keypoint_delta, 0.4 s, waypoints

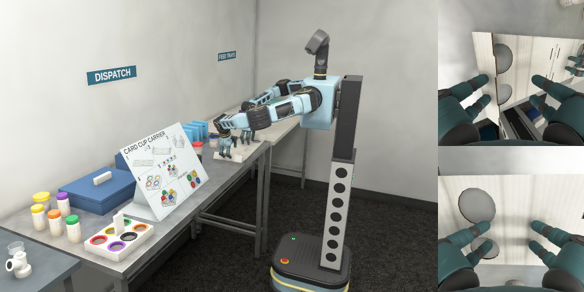R 177 672 2031, 1 100 3, -40 3 -92, 58, tips 19 -38 120, 19 37 120, -19 37 120, -19 -38 120. L 58 635 1756, 20 87 46, 35 -50 80, 62, tips 19 38 120, 19 -41 121, -19 -41 121, -19 38 120. Base. Camera 1530, 0 32 95, 100 0 0

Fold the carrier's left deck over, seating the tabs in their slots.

R499506499505498509501501500i500504503m500504502r500500500 L506515517499501496503496505t500500500i500504500m500505499r500499500 B500500500
